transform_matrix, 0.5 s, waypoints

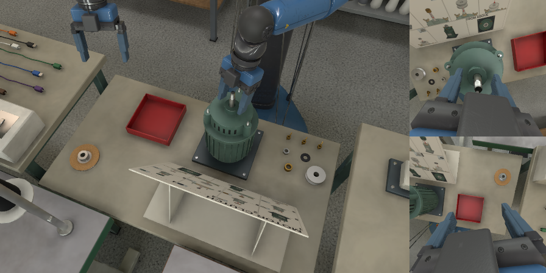R 435 -425 351, 34 6 -94, 17 -99 0, 94. L 447 -90 256, 22 -14 -97, -54 -84 0, 60. Base. Camera 938 -45 914, -49 -13 -86, -20 98 -3
right matrix: 0.927 0.166 0.336 0.435 0.156 -0.986 0.056 -0.425 0.340 0.000 -0.940 0.351; gripper: 0.094
left matrix: 0.814 -0.540 0.215 0.447 -0.522 -0.842 -0.138 -0.090 0.256 0.000 -0.967 0.256; gripper: 0.060
base: 0.000 0.000 0.000

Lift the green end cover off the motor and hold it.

right matrix: 0.927 0.166 0.336 0.435 0.156 -0.986 0.057 -0.426 0.340 0.000 -0.940 0.351
left matrix: 0.814 -0.540 0.217 0.447 -0.521 -0.842 -0.140 -0.090 0.258 0.001 -0.966 0.239; gripper: 0.020
